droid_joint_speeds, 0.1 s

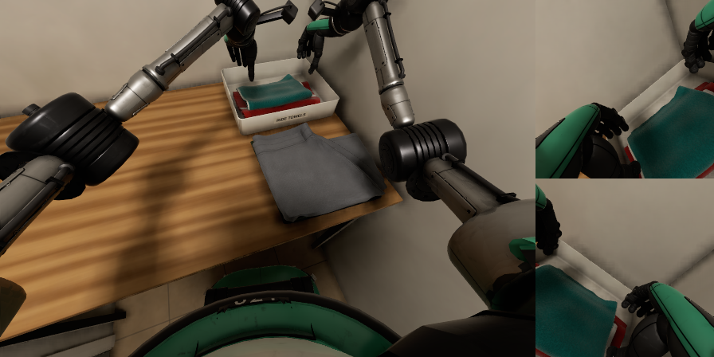R joints 70 16 -17 61 35 -72 -6, 744 -210 141, 12 11 -99, 96 24 14, 60, tips 15 11 125, 21 85 126, 4 85 125, -13 85 121, -27 87 109. L joints 84 4 -60 61 27 -74 54, 709 -27 141, 14 -5 -99, -99 -7 -14, 49, tips 16 -19 124, 21 -82 126, 4 -83 125, -12 -85 122, -27 -87 109. Torso joints 202. Base. Head -7 49. Camera 151 -9 433, 51 -8 -86, -12 -99 2

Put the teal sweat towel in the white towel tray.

[-0.15, 0.04, -0.01, 0.13, -0.01, -0.06, 0.05, 0.43, 0.000, 0.046, 0.000, 0.000, -0.014, 0.000, 0.000, 0.000, 0.000, 0.000, -0.020, 0.000, 0.000, 0.000, 0.000, -0.02, 0.08, -0.19, 0.10, 0.17, 0.01, 0.15, 0.47, 0.000, 0.000, 0.000, 0.000, 0.010, 0.000, 0.000, 0.000, 0.000, 0.000, 0.009, 0.000, 0.000, 0.000, 0.000, -0.006, 0.000, 0.000, 0.00, 0.00, 0.00]
